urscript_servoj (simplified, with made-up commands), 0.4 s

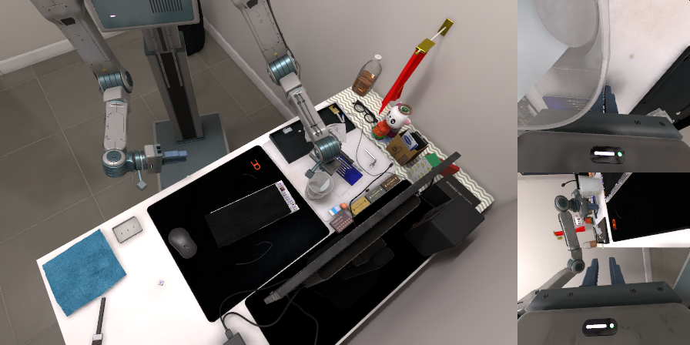R joints 0 -7 95 67 -98 5, 433 10 885, -9 96 -28, 0 -28 -96, 20. L joints 16 26 73 9 -96 110, 523 524 769, -13 25 -96, -88 -47 0, 2. Torso joints 837. Camera 952 102 1720, -43 16 -89, 23 97 6
right: servoj([-0.0001, -0.1257, 1.6645, 1.1747, -1.7018, 0.0893])
right: rq_move(209)
left: servoj([0.2832, 0.4452, 1.2675, 0.1589, -1.6776, 1.9205])
left: rq_move(251)
set_torso([0.837])

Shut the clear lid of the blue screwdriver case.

left: servoj([0.2832, 0.4462, 1.2691, 0.1601, -1.6796, 1.9203])
left: rq_move(255)
